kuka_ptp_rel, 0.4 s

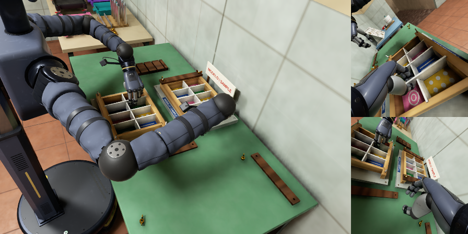R joints 60 87 -53 89 118 -76 -56, 460 -474 172, 0 0 -100, 57 82 0, 30, tips 15 24 124, 24 69 125, 6 69 125, -10 40 66, -21 39 60. L joints 76 20 -89 106 88 -51 -21, 382 -99 62, 0 -6 -100, 21 98 -5, 2, tips 14 -39 125, 24 -56 125, 6 -55 126, -10 -42 59, -21 -41 53. Torso joints 656. Base. Camera -32 -884 801, 48 55 -68, 80 -60 9

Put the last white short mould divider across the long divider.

R: PTP_REL {A1 0.01, A2 -0.07, A3 0.01, A4 -0.08, A5 -0.03, A6 -0.04, A7 -0.01}
R: GRIP(29.8)
L: PTP_REL {A1 -0.67, A2 -0.13, A3 -0.35, A4 -0.51, A5 -0.44, A6 0.39, A7 -0.48}
L: GRIP(0.0)
L: SET_thumb({thumb_x 0.0, thumb_y 5.6, thumb_z 1.4})
L: SET_index({index_x 0.4, index_y -2.8, index_z 0.9})
L: SET_middle({middle_x 0.4, middle_y -3.9, middle_z 1.8})
L: SET_ring({ring_x 0.1, ring_y 0.4, ring_z 1.2})
L: SET_little({little_x -0.7, little_y 0.6, little_z 0.5})
